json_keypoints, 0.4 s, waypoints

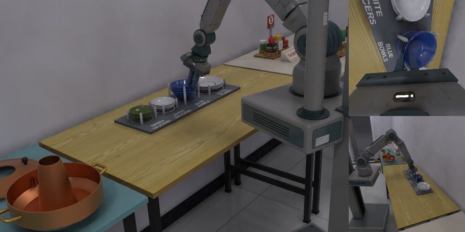R 626 128 91, 34 11 -93, 89 28 36, 13. Base. Camera -896 1017 679, 82 -43 -38, -49 -87 -8
{"arm": {"points": [584.4, 114.2, 203.0, 610.9, 123.2, 85.1, 640.5, 132.6, 97.2]}, "base": [0.0, 0.0, 0.000]}

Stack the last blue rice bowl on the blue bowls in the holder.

{"arm": {"points": [580.1, 112.9, 215.3, 606.7, 122.0, 97.4, 636.2, 131.4, 109.5]}}
